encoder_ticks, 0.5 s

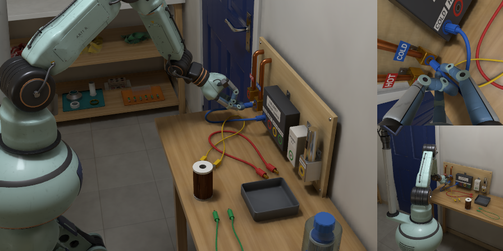R joints -16 43 106 57 -37 144, 626 66 78, 73 -29 -62, -63 8 -78, 14, tips 0 25 111, 11 2 150, -8 1 149. Torso joints 277. Base. Camera -28 -1247 920, 28 80 -53, 93 -35 -3
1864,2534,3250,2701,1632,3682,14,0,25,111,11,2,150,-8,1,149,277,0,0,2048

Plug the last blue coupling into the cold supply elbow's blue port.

1868,2541,3229,2711,1641,3664,1,0,25,110,1,1,146,2,-1,145,277,0,0,2048
